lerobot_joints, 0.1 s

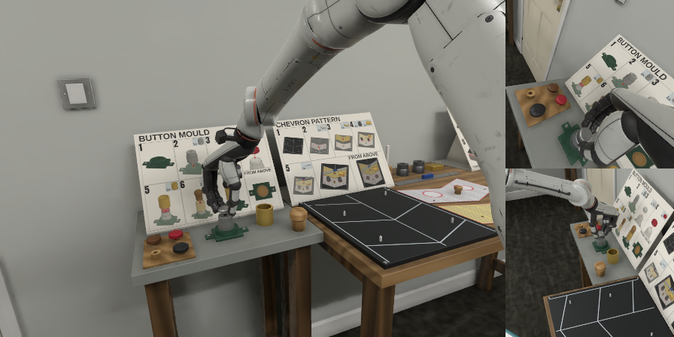R joints 16 28 86 17 42 -55, 752 -114 80, -2 2 -100, 98 17 -2, 26, tips 21 38 177, 34 86 178, 9 84 178, -14 61 80, -31 60 72. Torso joints 398. Camera 117 244 373, 78 -57 -26, -60 -80 -6
{"j1.pos": 16.0, "j2.pos": 28.5, "j3.pos": 86.3, "j4.pos": 17.1, "j5.pos": 41.6, "j6.pos": -54.9, "grip.pos": 19, "thumb_x.pos": 21.4, "thumb_y.pos": 37.5, "thumb_z.pos": 177.0, "index_x.pos": 34.0, "index_y.pos": 85.8, "index_z.pos": 178.0, "middle_x.pos": 9.2, "middle_y.pos": 83.6, "middle_z.pos": 178.1, "ring_x.pos": -14.1, "ring_y.pos": 61.2, "ring_z.pos": 79.6, "little_x.pos": -31.1, "little_y.pos": 59.5, "little_z.pos": 72.1, "t1.pos": 397.9}

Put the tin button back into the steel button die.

{"j1.pos": 16.1, "j2.pos": 28.8, "j3.pos": 86.2, "j4.pos": 17.6, "j5.pos": 41.8, "j6.pos": -55.3, "grip.pos": 8, "thumb_x.pos": 21.4, "thumb_y.pos": 44.8, "thumb_z.pos": 175.5, "index_x.pos": 33.3, "index_y.pos": 82.0, "index_z.pos": 177.0, "middle_x.pos": 8.8, "middle_y.pos": 78.8, "middle_z.pos": 175.7, "ring_x.pos": -14.3, "ring_y.pos": 61.6, "ring_z.pos": 79.4, "little_x.pos": -30.2, "little_y.pos": 59.0, "little_z.pos": 72.2, "t1.pos": 397.9}
